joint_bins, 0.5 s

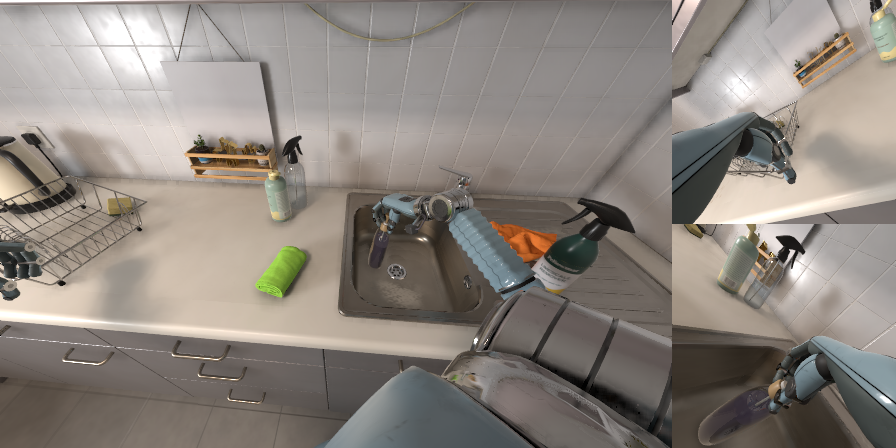R joints -13 45 33 106 55 -57 -5, 422 -528 13, 6 -1 -100, 98 -17 6, 22, tips 16 59 130, 25 98 129, 6 97 127, -11 90 122, -28 93 106. L joints 72 73 -69 85 93 -30 -1, 669 234 133, 8 -4 -100, -88 47 -9, 27, tips 16 -67 127, 25 -111 127, 6 -111 127, -11 -112 122, -28 -115 106. Torso joints 414. Camera 104 -54 481, 58 -49 -65, -65 -76 0

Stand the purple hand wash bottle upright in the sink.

128 128 128 129 128 128 129 140 128 109 126 130 161 127 128 152 128 128 156 129 127 154 130 128 129 128 128 128 128 128 65 128 128 128 128 128 128 128 128 128 128 128 128 128 128 128 128
